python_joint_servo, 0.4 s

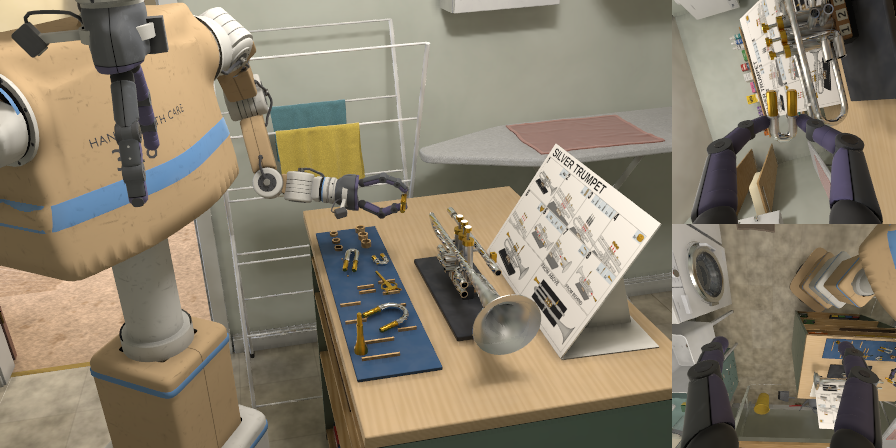R joints 162 26 -124 105 -84 61 27, 297 -258 568, 0 0 -100, -57 82 0, 126, tips 0 -74 146, 0 74 147. L joints -38 51 -34 87 69 11 50, 270 540 183, 97 23 -8, -13 18 -97, 29, tips 0 22 146, 0 -24 146. Torso joints 717. Base. Camera 728 -716 784, -40 80 -44, 91 42 -6
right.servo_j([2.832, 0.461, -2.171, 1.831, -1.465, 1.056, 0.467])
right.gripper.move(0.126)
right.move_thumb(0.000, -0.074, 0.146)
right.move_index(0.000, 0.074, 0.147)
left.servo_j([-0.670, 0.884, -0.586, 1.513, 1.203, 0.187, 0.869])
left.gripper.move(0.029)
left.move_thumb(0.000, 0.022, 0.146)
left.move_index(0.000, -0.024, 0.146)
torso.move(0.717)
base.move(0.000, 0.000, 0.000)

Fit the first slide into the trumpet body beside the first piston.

right.servo_j([2.831, 0.460, -2.170, 1.831, -1.464, 1.055, 0.469])
left.servo_j([-0.552, 0.631, -0.436, 1.555, 1.204, 0.059, 0.809])
left.gripper.move(0.014)
left.move_thumb(0.000, 0.018, 0.145)
left.move_index(0.000, -0.017, 0.144)
